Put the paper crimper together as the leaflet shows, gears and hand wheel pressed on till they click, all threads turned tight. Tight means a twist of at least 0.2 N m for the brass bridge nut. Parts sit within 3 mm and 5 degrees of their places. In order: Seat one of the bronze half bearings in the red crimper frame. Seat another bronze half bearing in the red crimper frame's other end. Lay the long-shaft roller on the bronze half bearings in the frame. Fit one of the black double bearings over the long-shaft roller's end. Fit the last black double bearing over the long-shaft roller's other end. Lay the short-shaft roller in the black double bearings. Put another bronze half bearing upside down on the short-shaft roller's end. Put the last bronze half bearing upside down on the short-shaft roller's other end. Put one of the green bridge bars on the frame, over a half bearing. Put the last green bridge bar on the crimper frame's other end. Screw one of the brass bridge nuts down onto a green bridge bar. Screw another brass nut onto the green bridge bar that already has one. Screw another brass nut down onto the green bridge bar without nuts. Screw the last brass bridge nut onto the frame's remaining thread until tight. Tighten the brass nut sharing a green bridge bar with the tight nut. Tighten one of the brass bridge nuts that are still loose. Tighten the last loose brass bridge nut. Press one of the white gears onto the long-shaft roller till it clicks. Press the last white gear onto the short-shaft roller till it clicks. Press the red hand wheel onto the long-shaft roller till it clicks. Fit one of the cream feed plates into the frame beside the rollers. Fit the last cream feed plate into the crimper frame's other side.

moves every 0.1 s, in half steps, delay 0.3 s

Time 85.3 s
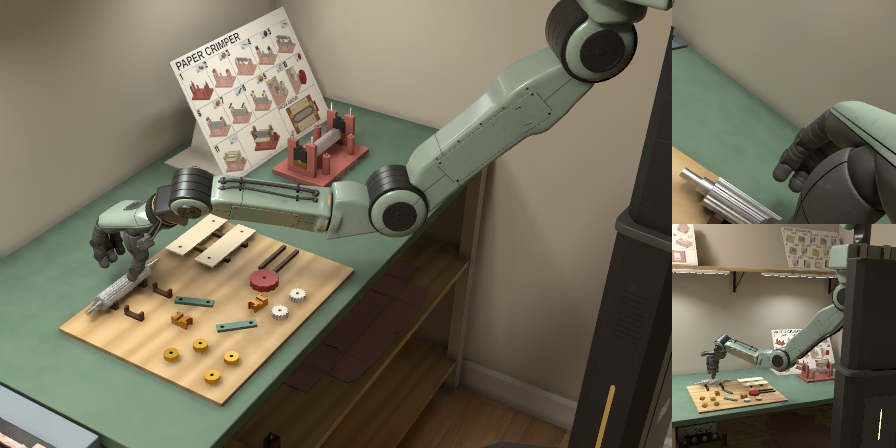C534 R408758591483598509415481549039t519527649i528585650m505586650r484585646e531712582

R503516500t500505500i500495500m500495500r500494499
Rt500504500i500495500m500499500
Rt500506498i500497499m500498499
Rt502520493i499490496m500493497r500497499
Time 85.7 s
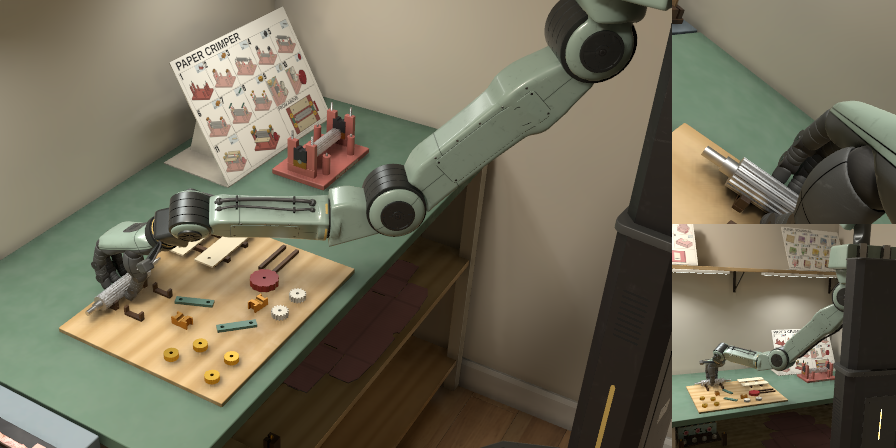C534 R407767590483598510415481549028t520532649i527580650m505579650r484579646e530711582

Rt503532488i499483494m500489496r500495498
hold
Rt503532488i500481494m500488496r501494498
Rr501495499
R503484503t503530489i500482494m501489496
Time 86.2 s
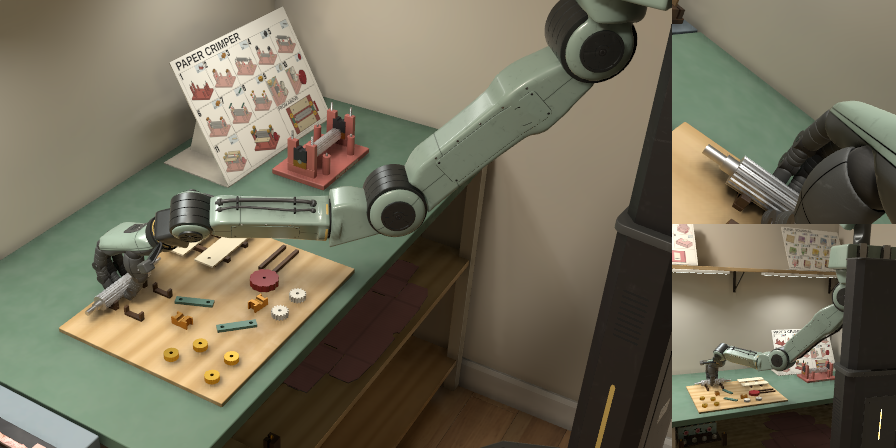C534 R407768590483598510415481549023t520536648i527578649m505578650r483578645e530711582

R506460506t502529489i499483494
R517444526t502527490i499484495m501490496
R537448556t501526491i499485495m500491497
R557462582t501525492m500492497
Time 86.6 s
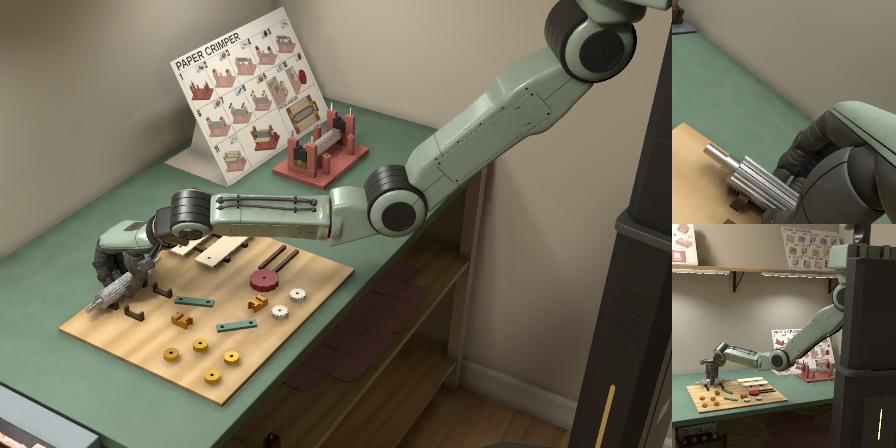C534 R408764591484598510415481549023t521536648i528578649m505577650r484577645e531712582

R562468593i500486496
R563472597t500524492
R565472599
R566472597t500523492i499487496
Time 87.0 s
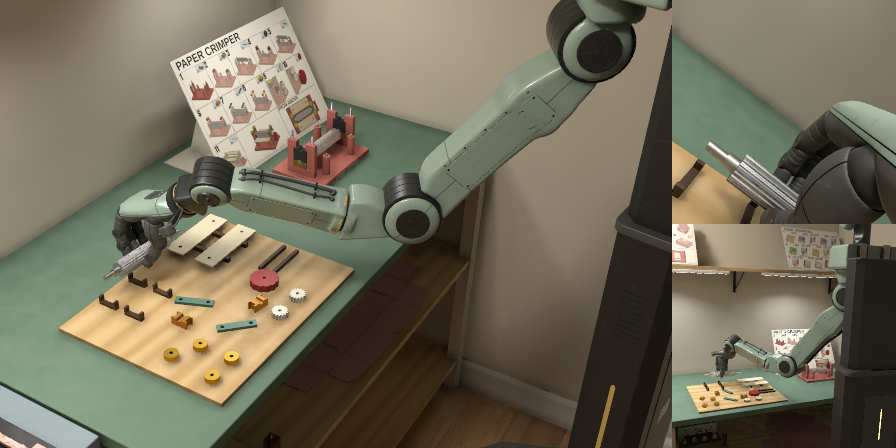C534 R417756604483598509415481549023t521536648i527578649m505577650r484576645e538718587

R566472597r500497499
R568474599t499522493
R565474599
R565472599
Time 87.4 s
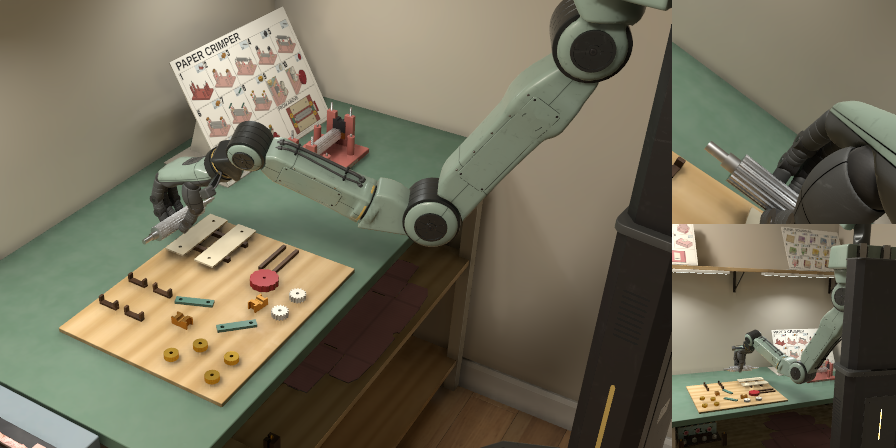C534 R433750628483598509415481549023t521536648i527578650m505577650r484576645e551727597

R566474597
R566472597
R565474596500498500500
R565474596
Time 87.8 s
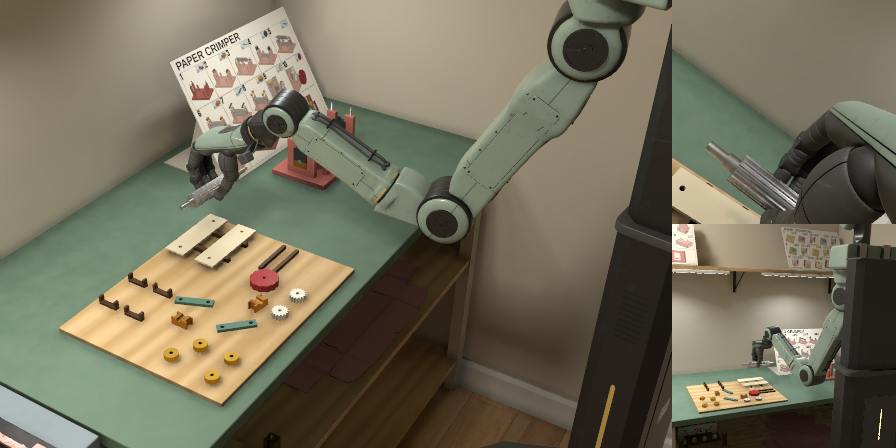C534 R445745647483598509415481549023t521535648i527578650m505577650r484576645e557729603

R566474597
R565472596t498523492
R566474595
R566474595
